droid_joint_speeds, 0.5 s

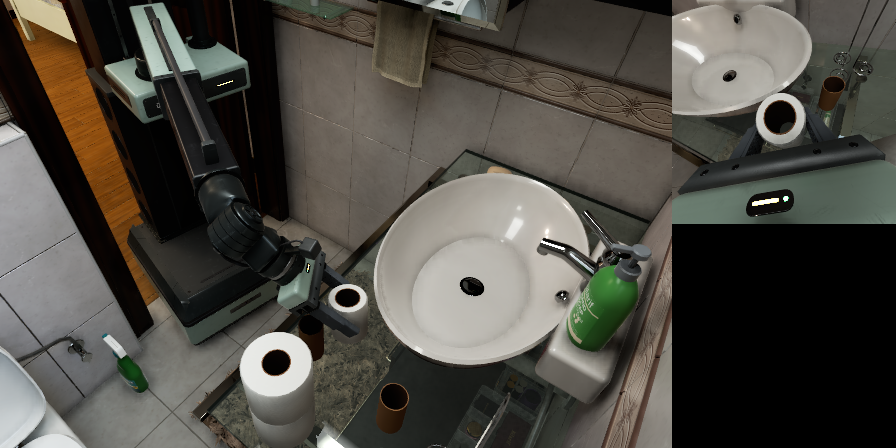R joints 15 320 40 -69 -67, 988 -97 147, 50 49 -71, 70 -72 0, 61. Torso joints 613. Camera 1325 -420 809, -55 46 -69, 64 77 1

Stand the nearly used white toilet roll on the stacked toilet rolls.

[0.00, 0.000, 0.00, 0.00, 0.00, 0.47, 0.099]
